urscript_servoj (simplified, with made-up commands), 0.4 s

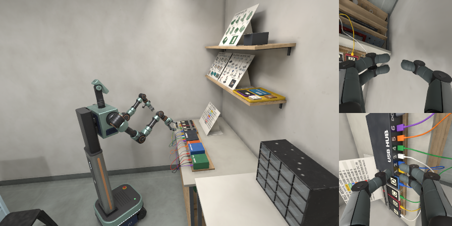R joints 33 -6 92 -31 -89 -149, 670 -301 977, 52 -42 -74, -58 47 -67, 13, tips 0 -15 146, 12 15 147, -12 15 147. L joints 54 -7 76 -6 -101 -98, 722 182 1064, 49 -1 -87, 16 98 8, 19, tips 0 18 130, 12 -17 131, -12 -18 131. Torso joints 700. Base. Camera -473 -1565 1800, 60 71 -35, 74 -67 -8
right: servoj([0.5745, -0.1067, 1.5998, -0.5446, -1.5608, -2.5986])
right: rq_move(228)
right: set_thumb([0.000, -0.015, 0.146])
right: set_index([0.012, 0.015, 0.147])
right: set_middle([-0.012, 0.015, 0.147])
left: servoj([0.9457, -0.1245, 1.3319, -0.1042, -1.7665, -1.7167])
left: rq_move(217)
left: set_thumb([0.000, 0.018, 0.130])
left: set_index([0.012, -0.017, 0.131])
left: set_middle([-0.012, -0.018, 0.131])
set_torso([0.700])
set_base([0.000, 0.000, 0.0000])

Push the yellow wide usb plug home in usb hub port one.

right: servoj([0.6640, -0.1182, 1.3146, -0.5627, -1.3943, -2.4860])
right: rq_move(251)
right: set_thumb([0.000, -0.011, 0.144])
right: set_index([0.012, 0.011, 0.145])
right: set_middle([-0.012, 0.011, 0.145])
left: set_thumb([0.000, 0.019, 0.130])
set_base([0.000, 0.000, 0.0004])
